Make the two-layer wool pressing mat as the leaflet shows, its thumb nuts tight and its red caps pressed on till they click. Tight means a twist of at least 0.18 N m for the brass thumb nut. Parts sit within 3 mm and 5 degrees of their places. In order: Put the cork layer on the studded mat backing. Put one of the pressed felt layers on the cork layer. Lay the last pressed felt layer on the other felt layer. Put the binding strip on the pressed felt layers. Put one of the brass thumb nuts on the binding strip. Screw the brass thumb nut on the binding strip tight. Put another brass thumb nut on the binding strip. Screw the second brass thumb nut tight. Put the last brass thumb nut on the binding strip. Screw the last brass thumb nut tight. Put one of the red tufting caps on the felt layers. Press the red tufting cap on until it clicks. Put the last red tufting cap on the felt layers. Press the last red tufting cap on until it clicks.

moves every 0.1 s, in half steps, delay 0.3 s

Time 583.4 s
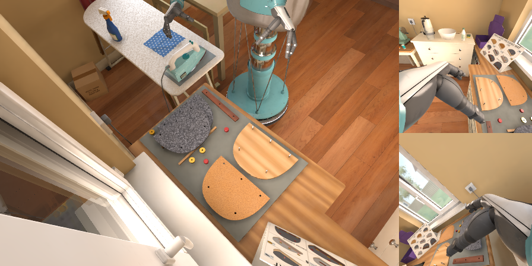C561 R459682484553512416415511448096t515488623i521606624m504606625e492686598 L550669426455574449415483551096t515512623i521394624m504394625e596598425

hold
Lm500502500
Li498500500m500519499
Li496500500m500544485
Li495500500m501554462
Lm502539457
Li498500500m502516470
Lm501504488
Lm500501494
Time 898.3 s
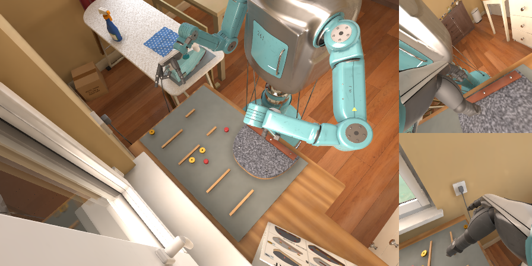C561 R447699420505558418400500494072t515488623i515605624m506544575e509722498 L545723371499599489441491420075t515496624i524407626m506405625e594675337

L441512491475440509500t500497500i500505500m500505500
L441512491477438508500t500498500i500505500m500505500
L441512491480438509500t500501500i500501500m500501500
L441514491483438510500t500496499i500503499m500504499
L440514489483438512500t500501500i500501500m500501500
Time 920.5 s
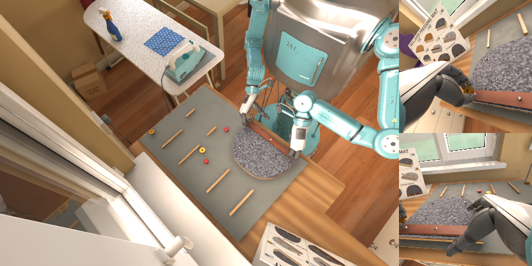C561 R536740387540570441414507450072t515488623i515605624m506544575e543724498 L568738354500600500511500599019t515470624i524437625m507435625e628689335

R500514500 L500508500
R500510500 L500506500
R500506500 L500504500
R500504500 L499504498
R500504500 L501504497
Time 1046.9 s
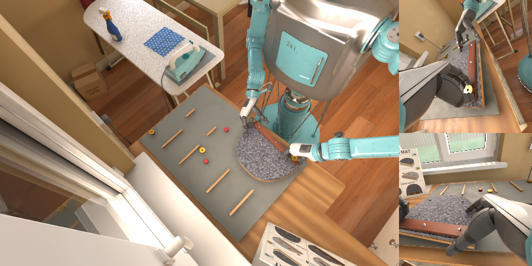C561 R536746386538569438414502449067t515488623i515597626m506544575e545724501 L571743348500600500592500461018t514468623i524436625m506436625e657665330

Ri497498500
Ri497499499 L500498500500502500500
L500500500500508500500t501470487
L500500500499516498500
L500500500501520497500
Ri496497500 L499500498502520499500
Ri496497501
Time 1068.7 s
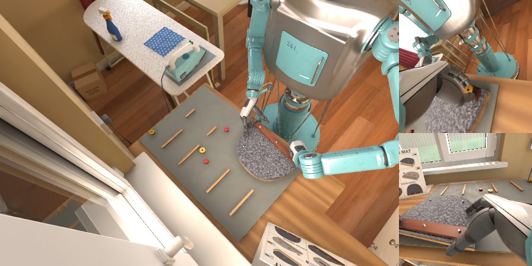C561 R536746386539569438414502449067t515488623i515597626m506544575e545724501 L571743348500600500510500400018t517469624i524436624m507437625e634670327

L500500500500520500500
Ri496498500 L500500500500522500500
L499498498500518500500e484494498
hold
hold
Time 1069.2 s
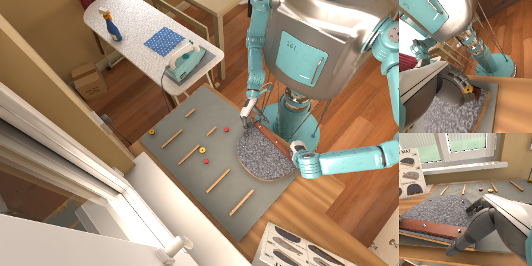C561 R536746386539569438414502449068t515488623i515599626m506544575e545724501 L571743348500600500502500400018t517469624i524436624m507437625e633670327

Ri496497500 Lt494470487
hold
hold
Ri496496500
hold
hold
Ri496495501
Ri496494501
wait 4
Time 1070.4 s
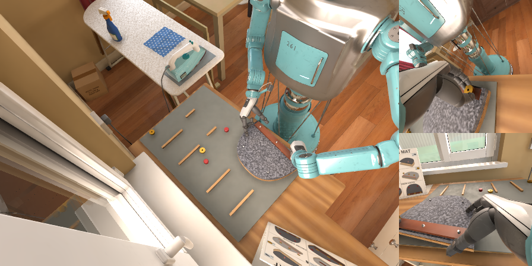C561 R536746386538569438414502449067t515488623i516597626m506544575e545724501 L571743348500600500496500400018t516469624i524436624m507437625e631670327

Lt493470487
hold
L501500502500508500500
L501500502500514500500
L500498500501520497500
L500498500501522497500
L500500500500518500500
hold
Lt509475491i496521493m499512496
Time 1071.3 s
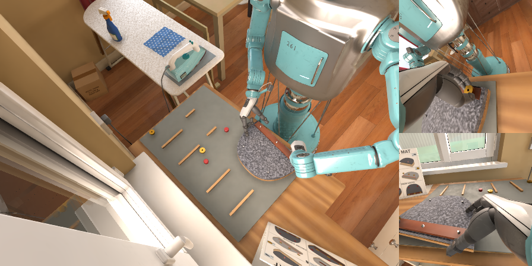C561 R536746386538569438414502449067t515488623i516597626m506544575e545724501 L571743348500600500487500401018t516470624i524436624m507437625e629670327

Ri495497500 Lt514486495i498510497m498511495
Lt513487495i499505499m498513494
Ri495498500 Lt505517508i502491505m499499501
Lt504518508i503489506m500500501
Ri495499499 Lt505518507i502490504
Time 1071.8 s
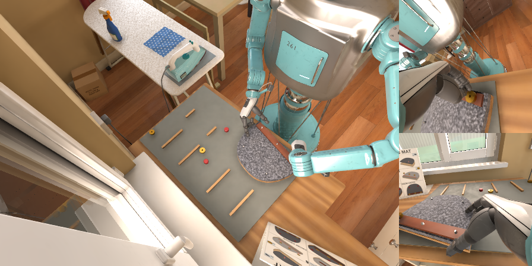C561 R536746386539568438414502449066t515488623i516595626m506544575e545724501 L571743348500600500480500402000t508448617i521451620m507441624e627670327

Lt507519506i501497501
Ri495500499 Lt507520506
Ri494500499 Lt508522506
Lt508523506
Lt509524506
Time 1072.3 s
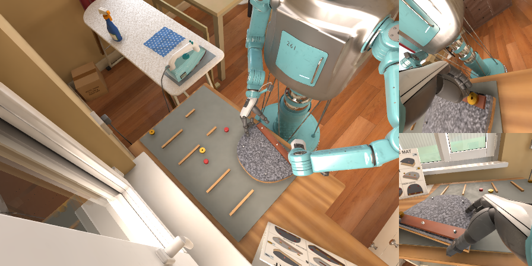C561 R536746386539568438414502448067t515488623i516596626m506544575e545724500 L570742349500600501480501402000t512454620i524441625m506441626e627670327

L504508489t509524505
Ri494499500 Lt508524505
Lt508523504
Lt507522503
hold
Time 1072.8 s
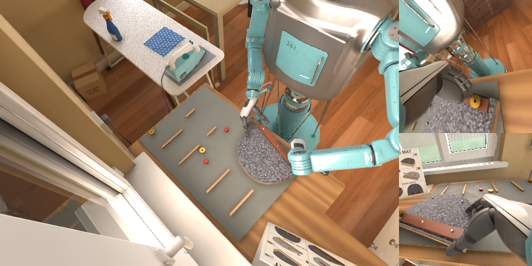C561 R536746386539568438414502448067t515488623i516596626m506544575e545724501 L570742349499600501480500402006t515462623i524441625m506441625e627670327

Ri495500499
Ri495501498
Ri494502498 Lt506515502
hold
Lt505514502
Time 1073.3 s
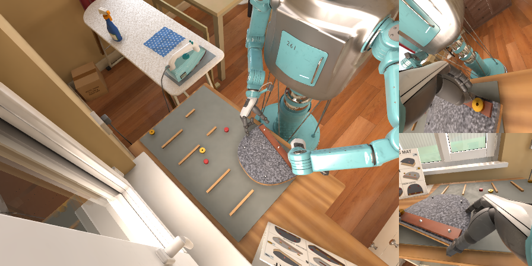C561 R536746386539568438414502448067t515488623i515596626m506544575e545724501 L570742349499600500480500402013t516469625i524441625m506441625e627670327

Lt505513502
Ri495500499
Lt505512503
hold
Ri495499500 Lt504512502
Ri495498500 Lt504512502
Ri495497500 Lt504511501
hold
Lt504511501
Lt504511501
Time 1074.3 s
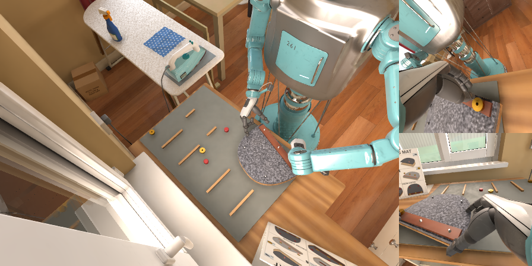C561 R536746386539568438414502448067t515488623i515597626m506544575e545724501 L570742349499600500480500402011t516467625i524441625m506441625e627670327

Lt504510502
Ri495497500
Lt503510502
hold
Lt503509501
hold
hold
hold
hold
Lt503509502
Ri496497500
Lt503508502
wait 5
Lt504508502
hold
hold
Lt504507502
hold
hold
hold
Lt503508502
hold
hold
Ri496498500
hold
Lt503507501
Ri495498500
hold
hold
Ri495499499
Ri495500499
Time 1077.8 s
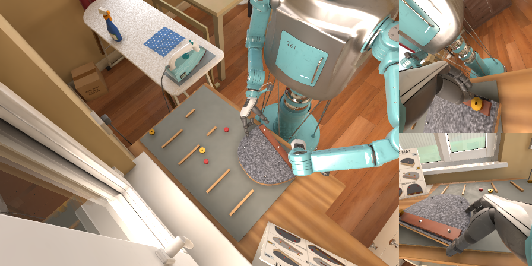C561 R536746386539568438414502448067t515488623i516596626m506544575e545724501 L570742348500600500480500402010t515465624i524441625m506441625e627670327

Ri495501499
hold
hold
Ri495501499
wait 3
Ri495502499
hold
Ri495502498
hold
Ri495502498
hold
Ri495501499
Ri495500500
Ri495499500
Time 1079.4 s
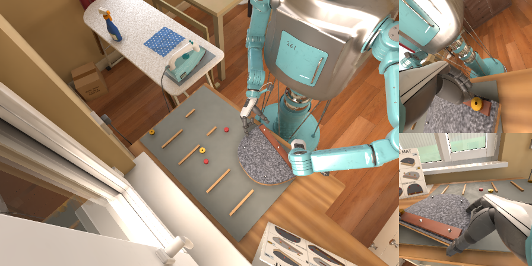C561 R536746386539568438414502448067t515488623i516597625m506544575e545724501 L570742348500600500480500402010t515466624i524441625m506441625e627670327

Ri495498500
Ri495498500
Ri495498500
hold
hold
hold
hold
hold
Ri495499499
hold
hold
hold
hold
Ri495498500
Lt502507501
Ri495497500
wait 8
Lt502507502
hold
Ri495497500
hold
hold
Lt503506502
hold
hold
hold
Ri495498500
hold
hold
Ri495499499 Lt502507501
hold
Ri495500499
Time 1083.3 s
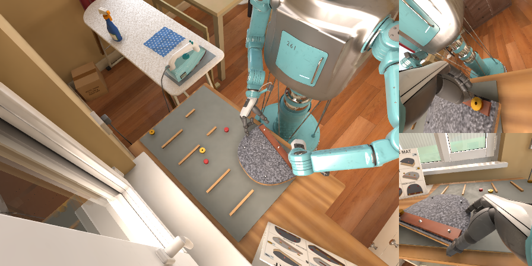C561 R536746386539568438414502448067t515488623i516596626m506544575e545724501 L570742348500600500480500402009t515465625i524441625m506441625e627670327

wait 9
Ri495499500
hold
hold
Ri495499499 Lt502506502
Ri495500499
Ri495501499
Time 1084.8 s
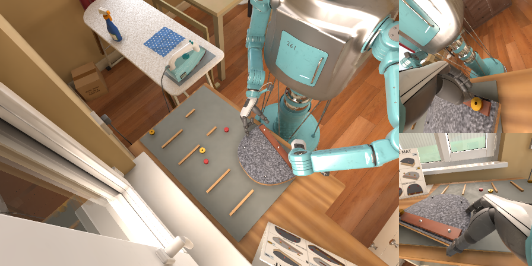C561 R536746386539568438414502448067t515488623i516596626m506544575e545724501 L570742348500600500480500402010t515465624i524441625m506441625e627670327

Ri495501499
hold
Ri495501499
Ri495502499
hold
Ri495502498
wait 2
Lt502507501
Ri495501500
Ri495500500
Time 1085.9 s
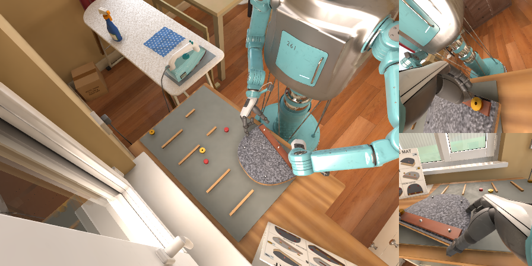C561 R536746386539568438414502448068t515488623i516598625m506544575e545724501 L570742348500600500480500402009t515465625i524441625m506441625e627670327

Ri495499500
Ri495499499
hold
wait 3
Ri495499500
Ri495498500
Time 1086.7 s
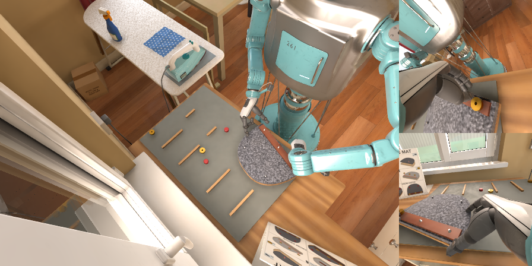C561 R536746386539568438414502448067t515488623i516597626m506544575e545724501 L570742348500600500480500402010t515465624i524441625m506441625e627670327

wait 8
Lt503506501
Ri495498500
hold
hold
hold
Ri495499499
Ri495500499
hold
Ri495500499 Lt503506502
hold
hold
hold
Ri495499500
hold
Ri495498500
hold
Ri495499499
hold
hold
hold
hold
hold
Ri495498500
hold
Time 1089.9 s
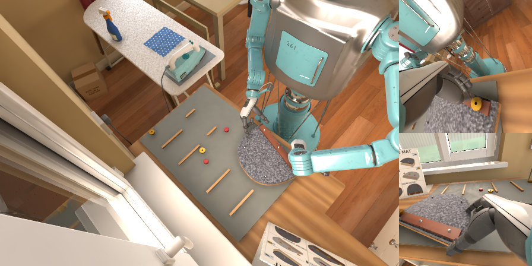C561 R536746386539568438414502448067t515488623i516597626m506544575e545724501 L570742348500600500480500402009t515465624i524441625m506441625e627670327

Ri495497500
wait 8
Lt503507502
hold
hold
hold
hold
Lt502507501
hold
hold
Ri495498500
hold
hold
hold
Ri495499499 Lt502506501
hold
Ri495500499
hold
hold
hold
Lt503506502
Ri495499500
hold
Ri495498499
Ri495499499
hold
hold
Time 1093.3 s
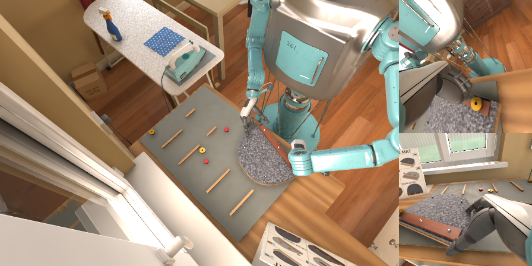C561 R536746386539568438414502448067t515488623i516596626m506544575e545724501 L570742348500600500480500402009t515465624i524441625m506441625e627670327

hold
hold
hold
Ri495498500
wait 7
Ri495499499
hold
hold
hold
hold
Ri495498500
hold
Ri495497500
hold
hold
Lt502507501
hold
Ri495497500
hold
hold
hold
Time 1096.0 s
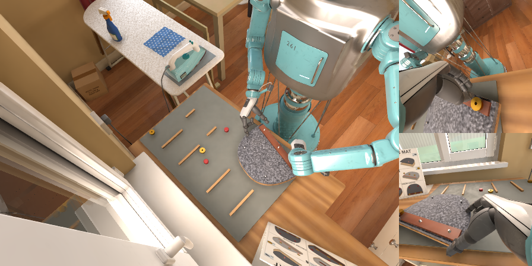C561 R536746386539568438414502448067t515488623i516596626m506544575e545724501 L570742348500600500480500402009t515465624i524441625m506441625e627670327

hold
Lt503506502
hold
hold
Ri495498500
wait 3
Ri495499499
Ri495500499
hold
Ri495500499
hold
Ri495500499
hold
hold
Ri495499500
hold
Ri495498500 Lt503506501
hold
Ri495499499
hold
Ri495500499
hold
Ri495499500
hold
Ri495498500
Ri495499499
hold
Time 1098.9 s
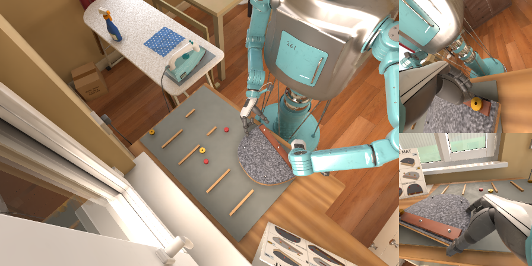C561 R536746386539568438414502448067t515488623i516597626m506544575e545724501 L570742348500600500480500402009t515465624i524441625m506441625e627670327

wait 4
Ri495498500
hold
hold
Ri495498500
Lt503506502
hold
hold
Ri495499499
hold
Ri495500499
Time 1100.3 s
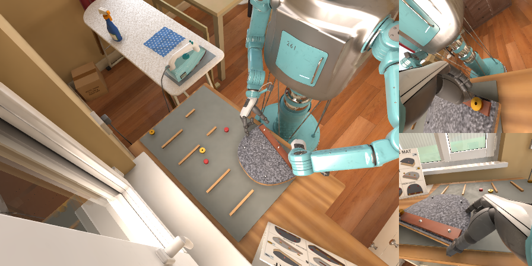C561 R536746386539568438414502448067t515488623i516596626m506544575e545724501 L570742348500600500480500402009t515465625i524441625m506441625e627670327

hold
hold
hold
Ri495499500
hold
hold
Ri495499499
Ri495500499
hold
Ri495500499
hold
Ri495500499 Lt502506501
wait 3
Ri495499500
hold
Ri495498500
hold
Ri495499499
hold
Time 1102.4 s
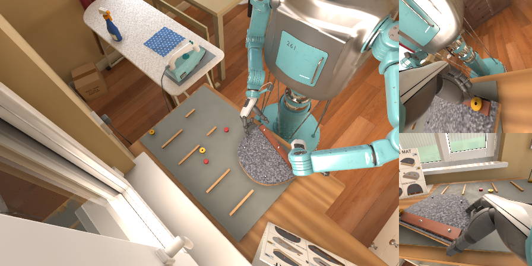C561 R536746386539568438414502448067t515488623i516597626m506544575e545724501 L570742348500600500480500402009t515465624i524441625m506441625e627670327

hold
hold
hold
Lt503506501
Ri495498500
hold
hold
Ri495498500
hold
Lt503506502
hold
Ri495499499
Ri495500499
hold
hold
hold
hold
hold
hold
hold
hold
hold
hold
hold
hold
hold
hold
hold
hold
hold
hold
hold
hold
hold
hold
hold
hold
hold
hold
hold
hold
hold
hold
hold
hold
hold
hold
hold
hold
hold
hold
Lt503505501
hold
hold
hold
hold
Lt503506502
hold
hold
hold
hold
hold
hold
hold
Lt503506501
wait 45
L503504497
L503500497
L503498497
Lt500505501
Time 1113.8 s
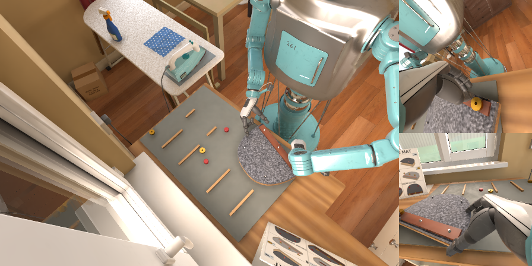C561 R536746386539568438414502448067t515488623i516597626m506544575e545724501 L570742348500600500480500402009t515465624i524441625m506441625e627670327

Lt499503501
R499500498500500500500
Lt499501500
R500502500 Lt498501500
Ri498499500
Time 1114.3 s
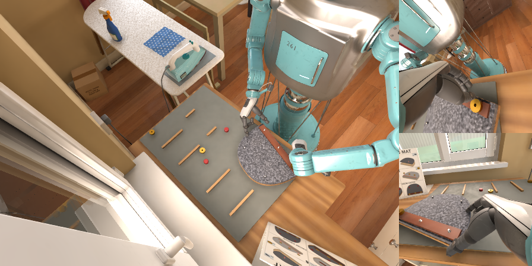C561 R536746386539569438414502449067t515488623i515597626m506544575e545724501 L571741348500600500480500402012t517468625i524441625m506441625e628669327

Ri499499500 Lt498500500
hold
Ri500499500 Lt498499500
Ri501499500 L500500500
R500504500 Lt499499500
Ri501499500 Lt501499500
Lt501499499
Ri501498501
hold
Ri500497501
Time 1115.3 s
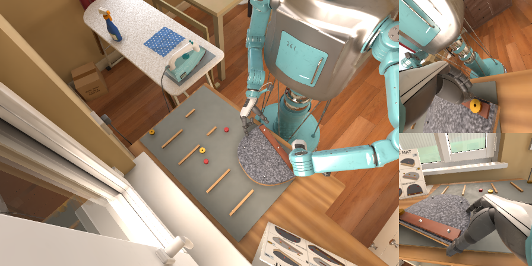C561 R536746386538569438414501449067t515488623i515597625m506544575e545724501 L571741348500600500481500402010t515466624i524441625m506441625e628669327

hold
hold
Ri500498500
hold
Ri500499500
hold
hold
hold
hold
Ri499499500
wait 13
Ri499499500
hold
hold
Ri499498500
hold
hold
hold
Ri499498501
hold
hold
hold
Ri499499500
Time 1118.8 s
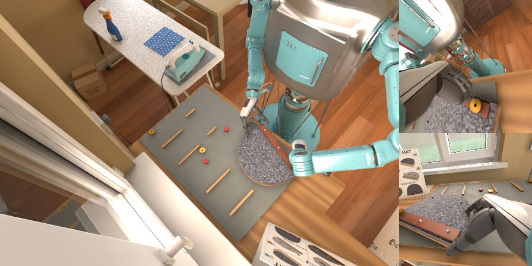C561 R536746386538568438414501449066t515488623i516594626m506544575e545724501 L571741348500600500481500402010t515466624i524441625m506441625e628669327

Ri499500500
Ri499501499
Ri499502499
Ri499502499
hold
hold
hold
hold
hold
hold
Ri499500500
hold
hold
hold
Ri499499500
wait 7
Ri499499500
hold
hold
hold
Ri499498500
hold
hold
Ri499498501
hold
hold
hold
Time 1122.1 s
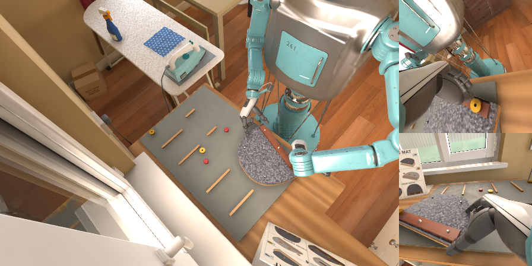C561 R536746386538568438414501449066t515488623i516595626m506544575e545724501 L571741348500600500481500402010t515466624i524441625m506441625e628669327

Ri499499500
Ri499500500
Ri499501499
hold
Ri499502499
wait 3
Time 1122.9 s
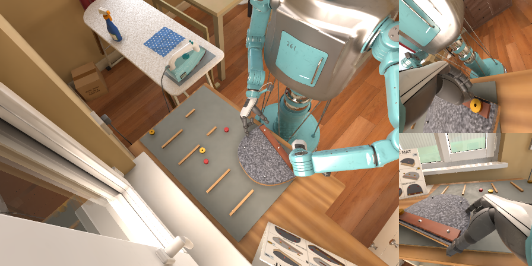C561 R536746386538569438414501449066t515488623i516595626m506544575e546724501 L571741348500600500481500402010t515466624i524441625m506441625e628669327

Ri499500500
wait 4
Ri500499500
hold
Ri499499500
hold
hold
hold
Ri499498501
hold
hold
hold
Ri499500500
Ri499501499
Ri499502499
Ri499503499
hold
hold
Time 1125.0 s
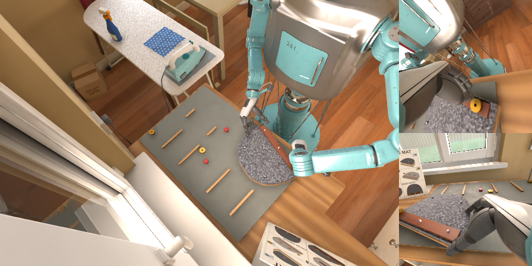C561 R536746386538568438414501449066t515488623i516595626m506544575e545724501 L571741348500600500481500402010t515466624i524441625m506441625e628669327

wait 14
R500494500 L500492500
R500484500 L500484500t500503500i500497500m500497500
R499476498i500504499 L500478500t500509500i500491500m500491500
R499472498i501507499 L500476500t500514500i500486500m500486500
R500468500i501507499 L498470501t500512500i500487500m500487500
R500464500i500504499 L498466501t500508500
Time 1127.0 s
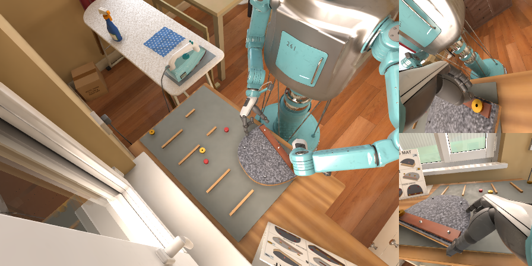C561 R536744386538569438414502449068t515488623i515598626m506544575e545724501 L571739348500600500481500402013t515467624i524439625m506439625e628669327

R500464500 L500466500m500497500
R500470500 L502468499
R500484500 L500480500
R500494500
hold
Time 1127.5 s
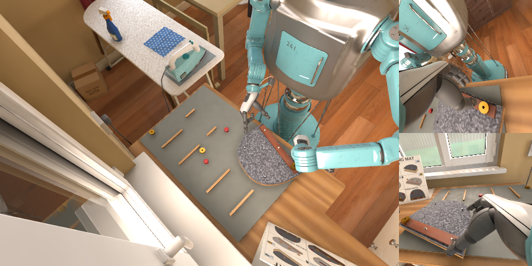C561 R536736386539568438414502449071t515488623i515605624m506544575e545724499 L571731348500600500481500402042t515481624i524425625m506425625e630666326

hold
hold
B500502495
B498507481
B497513464
B496517452
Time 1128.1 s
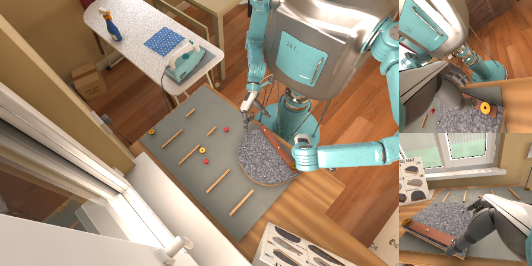C561 R536734386539569438414502449071t515488623i515605624m506544575e545724498 L571729348500600500481500402042t515482624i524425625m506425625e630665326

B496517451
B497514461
B498508478
hold
hold
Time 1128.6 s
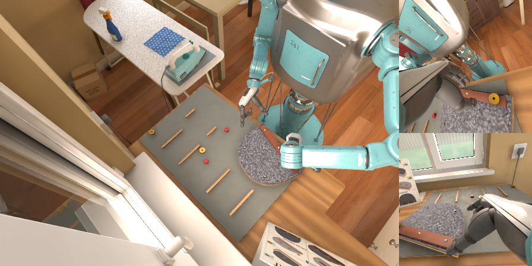C561 R533734392530569434408502461071t515488623i515605624m506544575e557724502 L562729349500600500468500405042t515482624i524425625m506425625e618665320

hold
hold
hold
L490502502495492498500
L476504506487482495500
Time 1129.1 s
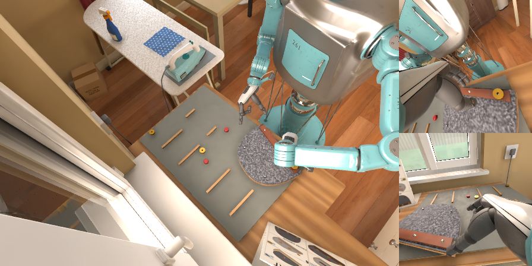C561 R532734393527569432407502464071t515488623i515605624m506544575e560724502 L560729350500600500464500407042t515482624i524425625m506425625e615665318

L457504511477470493500
L443506515472458491500
L433508517467450491500
L429508517465444491500
L426504516467442495500e438484523
